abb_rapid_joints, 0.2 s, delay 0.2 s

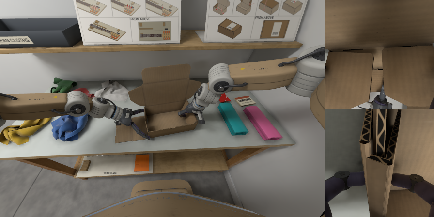R joints 99 23 -113 97 -58 -10 66, 470 -163 816, 28 12 -95, -13 99 8, 27, tips 0 -23 129, 0 21 129. L joints 87 36 -114 95 -18 15 -23, 424 59 829, 7 -77 -64, 100 8 0, 126, tips 0 81 142, 0 -82 141. Torso joints 442. Base. Head -3 49. Camera 105 -4 1308, 65 -3 -76, -5 -100 0
T_ROB_R: MoveAbsJ [99.4,23.0,-113.3,97.2,-57.7,-10.1,66.1], vmax, fine, tool0;
T_ROB_R: g_MoveTo 26.9;
T_ROB_R: Set_thumb [0.0,-22.6,128.7];
T_ROB_R: Set_index [0.0,20.9,128.5];
T_ROB_L: MoveAbsJ [87.0,35.6,-114.0,95.5,-17.6,15.0,-22.6], vmax, fine, tool0;
T_ROB_L: g_MoveTo 126.1;
T_ROB_L: Set_thumb [0.0,81.0,141.8];
T_ROB_L: Set_index [0.0,-82.5,141.3];
Set_torso [442.3];
Set_base [0.0,0.0,0.0];
Set_head [-2.9,48.8];

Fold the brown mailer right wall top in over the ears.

T_ROB_R: MoveAbsJ [98.1,21.5,-115.1,101.1,-57.9,-20.4,69.7], vmax, fine, tool0;
T_ROB_R: g_MoveTo 11.3;
T_ROB_R: Set_thumb [0.0,-16.3,127.5];
T_ROB_R: Set_index [0.0,11.3,126.1];
T_ROB_L: MoveAbsJ [87.0,35.7,-113.9,95.6,-17.6,14.8,-22.6], vmax, fine, tool0;
T_ROB_L: Set_thumb [0.0,77.7,143.9];
T_ROB_L: Set_index [0.0,-76.7,144.5];
Set_base [0.0,-0.1,0.0];
